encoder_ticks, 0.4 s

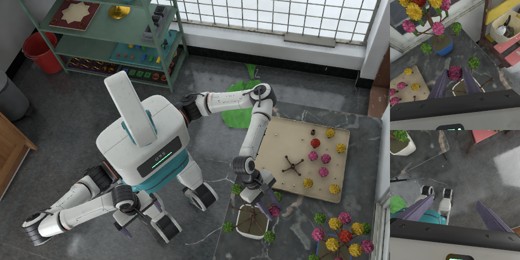R joints 147 50 -106 118 -45 99 -113, 300 -199 329, 0 0 -100, 0 -100 0, 128. L joints 116 40 -100 103 -100 80 -112, 574 189 254, 53 6 -84, 9 -100 -2, 40. Torso joints 245. Base. Camera 865 -186 1671, -47 23 -85, 63 76 -14
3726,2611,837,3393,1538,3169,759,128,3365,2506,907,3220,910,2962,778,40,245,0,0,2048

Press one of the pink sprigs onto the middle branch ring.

3726,2612,837,3393,1538,3169,759,128,3348,2509,918,3179,953,2955,739,51,245,0,0,2048
